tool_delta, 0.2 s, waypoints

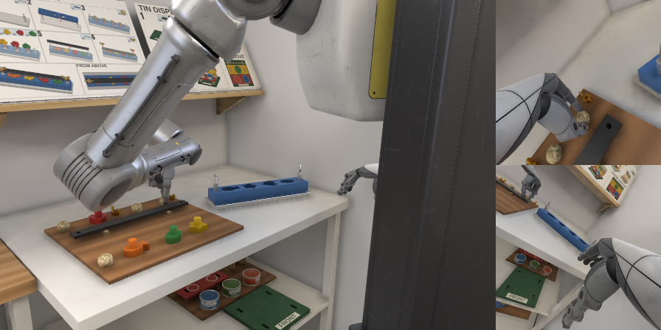R 302 354 965, -20 94 27, -56 -34 76, 104, tips 9 -10 133, 25 112 135, 7 113 135, -11 113 131. L -235 380 1065, -1 100 2, 36 2 -93, 11, tips 15 -31 134, 17 -69 135, 7 -48 77, -11 -44 69. Base. Camera 415, 0 25 97, 100 -2 0

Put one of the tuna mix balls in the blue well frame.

R500500500i500500500m500500500r500500500 L514500463500500500489t501487496i501512497m500500497r500500497 B500500500
